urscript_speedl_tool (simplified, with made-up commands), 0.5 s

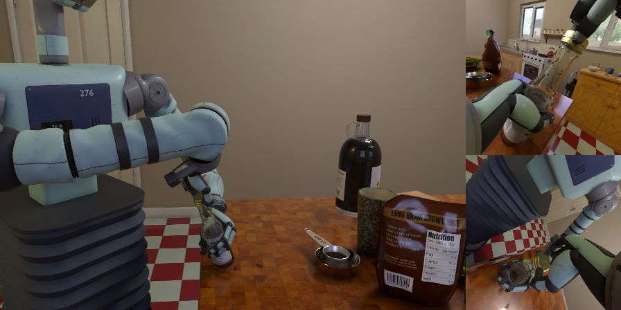R -61 263 651, 25 95 20, -51 -5 86, 12, tips 14 23 91, 14 59 91, 5 37 55. L -49 372 645, -36 52 -77, -87 11 48, 3, tips 13 -26 102, 18 -45 101, 4 -39 102. Camera 429, 0 25 97, 100 0 0

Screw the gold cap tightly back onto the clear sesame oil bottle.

right: speedl(in_tool([0.002, -0.001, 0.000, 0.00, -0.01, 0.27]), a=5)
right: rq_move(255)
right: set_thumb([0.000, 0.000, 0.000])
right: set_index([0.000, 0.000, 0.000])
right: set_middle([0.001, 0.001, -0.003])
left: speedl(in_tool([0.000, 0.000, 0.000, 0.00, 0.00, 0.00]), a=5)
left: rq_move(255)
left: set_thumb([0.000, 0.000, 0.000])
left: set_index([0.000, 0.000, 0.000])
left: set_middle([0.000, 0.000, 0.000])
